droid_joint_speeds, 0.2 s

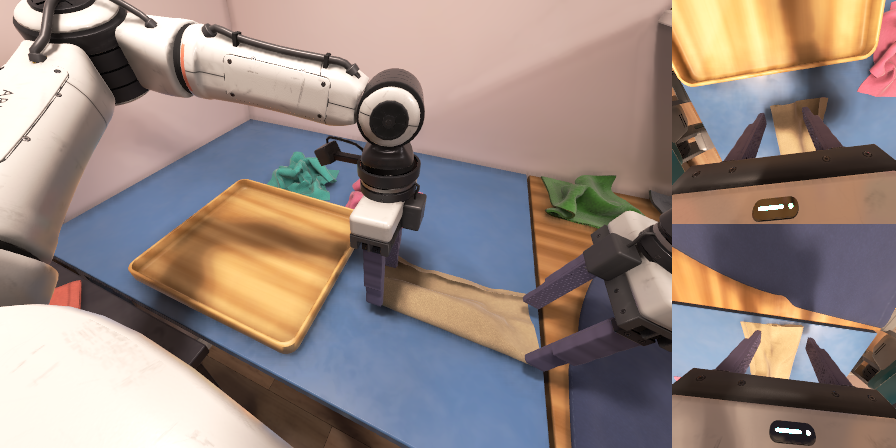R joints 109 36 -106 103 112 -71 -35, 443 -89 43, -2 24 -97, -99 -12 -1, 84. L joints 113 38 -108 112 107 -76 -13, 409 124 41, 1 -8 -100, 99 12 0, 68. Torso joints 201. Base. Head 32 42. Camera 141 44 397, 63 39 -67, 53 -85 0

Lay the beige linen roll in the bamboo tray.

[-0.08, 0.02, -0.04, 0.04, -0.09, 0.08, 0.02, 0.34, -0.08, 0.00, -0.05, 0.05, -0.11, 0.08, 0.05, 0.47, 0.001, 0.000, 0.000, 0.00, 0.00, 0.00]
